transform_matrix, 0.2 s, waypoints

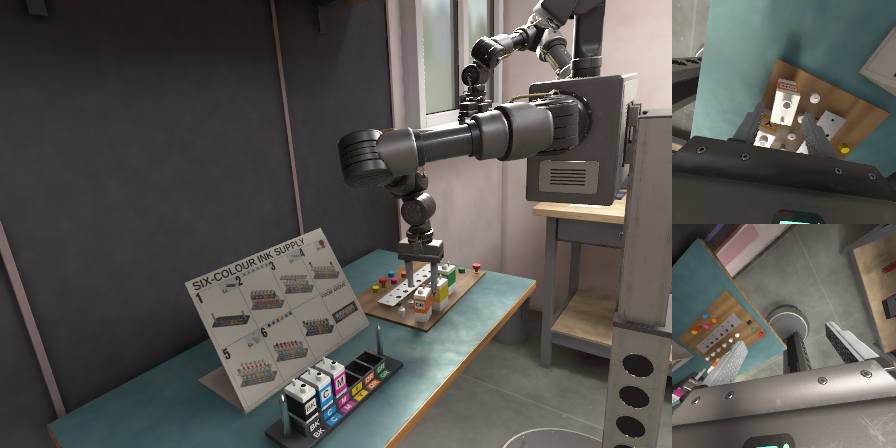R 420 -280 431, 0 -1 -100, -42 -91 0, 110. L 360 280 111, 0 0 -100, 99 17 0, 53. Base. Camera -133 1209 606, 61 -74 -28, -78 -61 -10
right matrix: 0.907 -0.421 0.001 0.420 -0.421 -0.907 -0.005 -0.280 0.003 0.004 -1.000 0.431; gripper: 0.110
left matrix: -0.173 0.985 -0.001 0.360 0.985 0.173 -0.003 0.280 -0.003 -0.002 -1.000 0.111; gripper: 0.053
base: 0.000 0.000 0.000

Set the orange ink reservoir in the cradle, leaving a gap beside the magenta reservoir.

right matrix: 0.907 -0.421 0.000 0.420 -0.421 -0.907 -0.005 -0.280 0.003 0.005 -1.000 0.431
left matrix: -0.173 0.985 0.000 0.361 0.985 0.173 -0.004 0.282 -0.004 -0.001 -1.000 0.086
base: 0.000 0.000 0.001
